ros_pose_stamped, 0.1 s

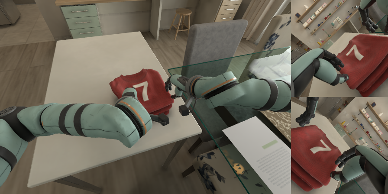R 493 -159 143, 25 6 -97, 91 32 26, 19, tips 12 23 104, 17 55 106, 3 55 105. L 455 -19 141, 27 -7 -96, -96 -9 -26, 19, tips 13 -24 104, 18 -55 105, 4 -55 105. Base. Head -8 38. Camera 191 -13 503, 63 -11 -77, -14 -99 3
right_pose: {position: {x: 0.4934, y: -0.1591, z: 0.1434}, orientation: {x: 0.575, y: 0.807, z: 0.101, w: 0.086}}
right_gripper: {position: 0.0193}
right_thumb: {thumb_x: 0.0123, thumb_y: 0.0232, thumb_z: 0.1045}
right_index: {index_x: 0.0175, index_y: 0.0551, index_z: 0.1056}
right_middle: {middle_x: 0.0033, middle_y: 0.0551, middle_z: 0.1051}
left_pose: {position: {x: 0.4551, y: -0.0195, z: 0.1409}, orientation: {x: -0.727, y: 0.672, z: -0.124, w: 0.067}}
left_gripper: {position: 0.0190}
left_thumb: {thumb_x: 0.0127, thumb_y: -0.0235, thumb_z: 0.1044}
left_index: {index_x: 0.0178, index_y: -0.0551, index_z: 0.1054}
left_middle: {middle_x: 0.0036, middle_y: -0.0551, middle_z: 0.1055}
base: {forward: 0.0000, left: 0.0000, turn_left: 0.000}
head: {pan: -0.139, tilt: 0.665}

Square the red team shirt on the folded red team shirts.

right_pose: {position: {x: 0.4935, y: -0.1589, z: 0.1476}, orientation: {x: 0.576, y: 0.809, z: 0.093, w: 0.079}}
right_thumb: {thumb_x: 0.0122, thumb_y: 0.0232, thumb_z: 0.1048}
right_index: {index_x: 0.0175, index_y: 0.0550, index_z: 0.1057}
right_middle: {middle_x: 0.0033, middle_y: 0.0558, middle_z: 0.1055}
left_pose: {position: {x: 0.4558, y: -0.0192, z: 0.1449}, orientation: {x: -0.728, y: 0.673, z: -0.118, w: 0.059}}
left_gripper: {position: 0.0192}
left_thumb: {thumb_x: 0.0130, thumb_y: -0.0232, thumb_z: 0.1042}
left_middle: {middle_x: 0.0037, middle_y: -0.0553, middle_z: 0.1056}
